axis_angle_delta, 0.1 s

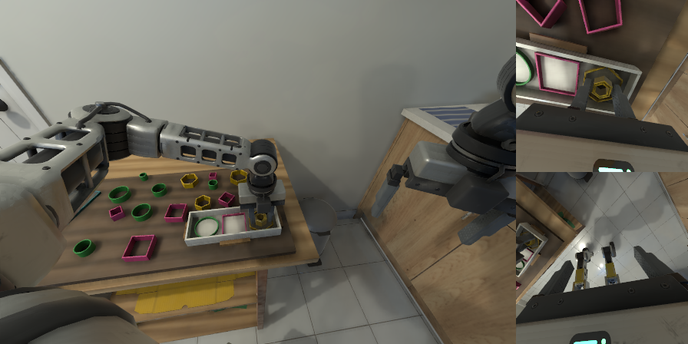R 377 -129 1039, 0 0 -100, 0 -100 0, 110. L 413 154 844, -1 0 -100, 52 -85 0, 38. Base. Camera 117 34 1291, 69 30 -66, 40 -92 0

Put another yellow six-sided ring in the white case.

right position: 0.0 0.0 0.0
left position: 0.2 0.1 1.8
base: 0.0 0.0 0.0
